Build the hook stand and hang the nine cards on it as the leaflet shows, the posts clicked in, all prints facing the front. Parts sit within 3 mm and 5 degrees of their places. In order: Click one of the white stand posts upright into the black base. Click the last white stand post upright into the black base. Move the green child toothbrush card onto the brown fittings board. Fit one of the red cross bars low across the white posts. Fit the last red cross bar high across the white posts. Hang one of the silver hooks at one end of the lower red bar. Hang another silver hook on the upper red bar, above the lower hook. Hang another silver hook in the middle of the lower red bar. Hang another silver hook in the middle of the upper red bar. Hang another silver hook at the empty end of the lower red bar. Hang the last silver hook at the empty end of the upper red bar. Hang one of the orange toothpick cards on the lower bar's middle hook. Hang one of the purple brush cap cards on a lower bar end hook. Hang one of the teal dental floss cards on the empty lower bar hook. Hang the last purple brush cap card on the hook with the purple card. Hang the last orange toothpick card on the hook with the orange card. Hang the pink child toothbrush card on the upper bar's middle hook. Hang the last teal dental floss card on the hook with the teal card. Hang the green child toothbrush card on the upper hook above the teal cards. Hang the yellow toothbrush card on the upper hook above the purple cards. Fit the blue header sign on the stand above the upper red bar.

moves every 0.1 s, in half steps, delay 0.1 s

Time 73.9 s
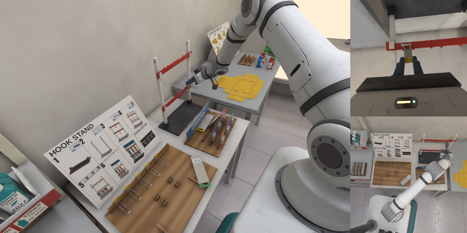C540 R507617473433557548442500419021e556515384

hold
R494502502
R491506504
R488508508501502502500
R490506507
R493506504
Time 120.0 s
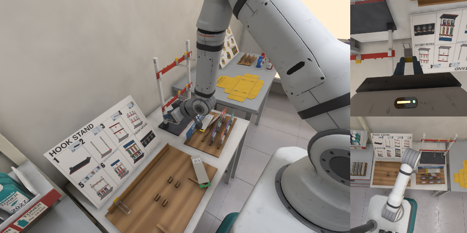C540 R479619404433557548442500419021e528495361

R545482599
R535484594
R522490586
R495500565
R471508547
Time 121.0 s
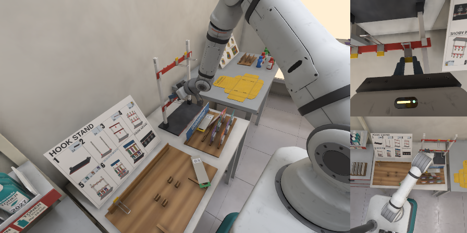C540 R483617438433557548442500419021e538501371

hold
R497502502
R493504504
R492504505
R492504505
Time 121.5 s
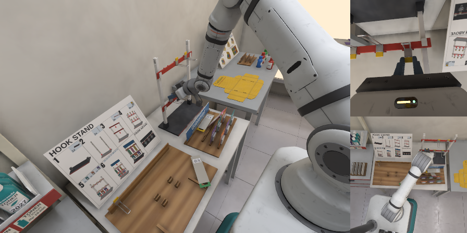C540 R482618439433557548442500419021e538502371

R493504504
R495506503
R498506504
R499508503
R500510500
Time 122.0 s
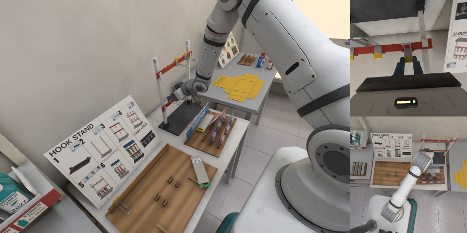C540 R481619440433557548442500419021e537504372

R500514500
R500512500
R500508500
R500504500
hold
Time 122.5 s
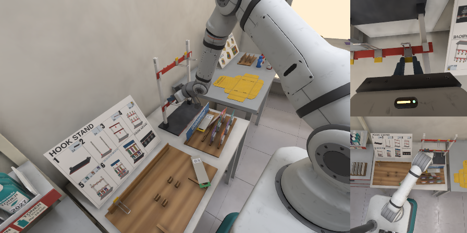C540 R481622440433557548442500419021e536506373

hold
R500504500
R502508499500498500517
hold
hold
hold
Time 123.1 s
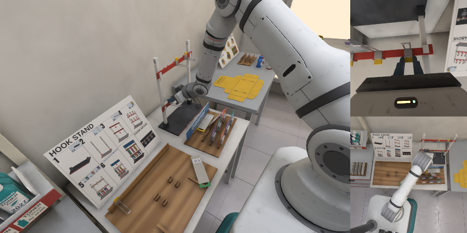C540 R481623440433557547443500418030e536507374

hold
R500500500
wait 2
R507494496
R516486487
R532482477
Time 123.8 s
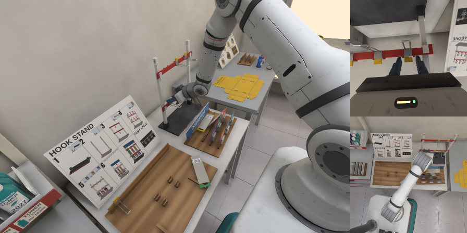C540 R482623439433557547442500418038e537505373

R541482464
R525492443
R503504424
R482512407
R471512400
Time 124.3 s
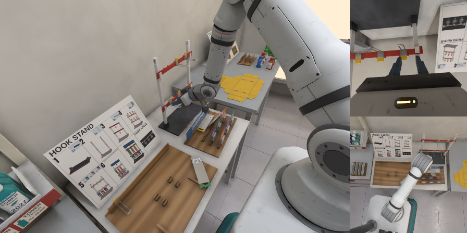C540 R488621427433557547442500418038e539500370

R464512397
R460514397
R456514400
R456514400
R455514401
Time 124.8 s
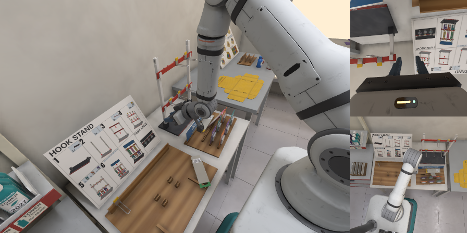C540 R478624399433557548442500418038e524499362

R453514402
R452514400501500502500
R452514400
R453514402
R452514405
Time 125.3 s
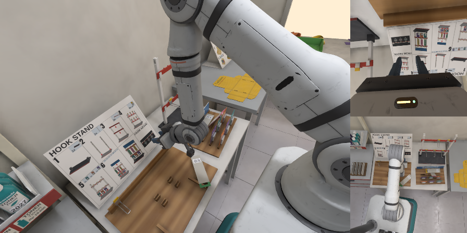C540 R465628372433556548442500418038e503503346

R452516405
R451516406
R450518408
R453520409501500502500
R452524412
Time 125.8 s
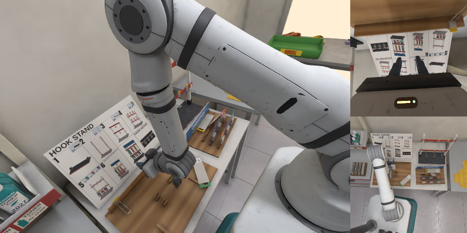C540 R452632346432556548442500418038e486507321

R452524415
R452530419
R451534425
R454542437
R460544452501500502500
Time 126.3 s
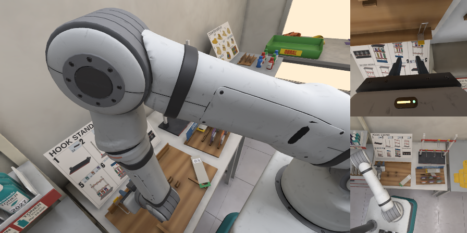C540 R439640324432555548442500419038e477515296

R472536475
R483526492
R494512502
R498504501
hold
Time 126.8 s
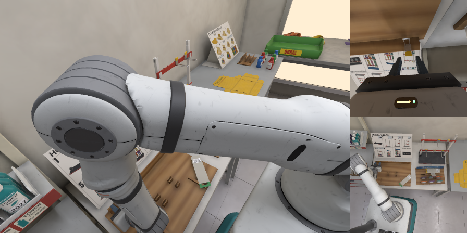C540 R433649317432555549442500419038e474524289

hold
R496504505
R489510509498500501500
R483518514
R478524517
R481522515
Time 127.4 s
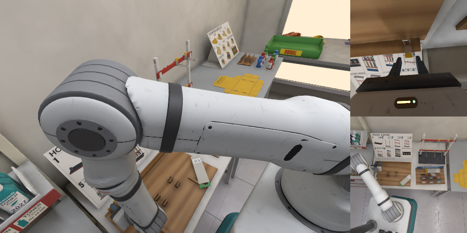C540 R430651319432555548442499419038e473526291

R487514509
R495506503
hold
R500500500
R500498500500498500496
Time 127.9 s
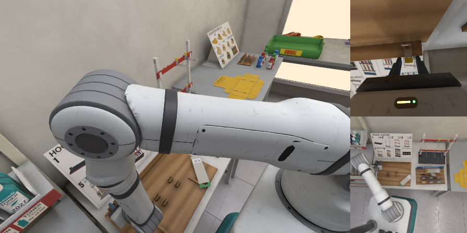C540 R427654321432555548442499419038e472530293

hold
R500500500500500500496
R500500500500500500496
hold
R500500500500500500496
